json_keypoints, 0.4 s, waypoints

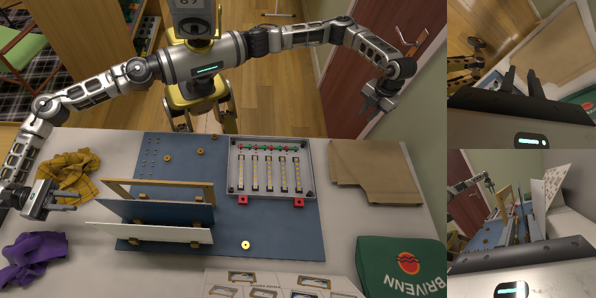R 385 -512 1007, 43 90 -1, 90 -43 0, 26. L 431 479 994, 0 0 -100, 98 21 0, 26. Base. Camera 786 -208 1726, -48 19 -86, 37 93 0
{"right": {"points": [333.9, -620.9, 1008.3, 364.3, -502.6, 1007.3, 406.0, -522.3, 1007.5]}, "left": {"points": [431.2, 479.4, 1113.9, 453.7, 484.1, 993.9, 408.5, 474.6, 993.9]}, "base": [0.0, 0.0, 0.000]}

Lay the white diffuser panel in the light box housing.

{"right": {"points": [410.8, -591.8, 956.6, 440.1, -473.0, 956.7, 483.3, -493.3, 956.8]}, "left": {"points": [431.0, 479.5, 1114.0, 453.4, 484.3, 994.0, 408.2, 474.8, 994.0]}}
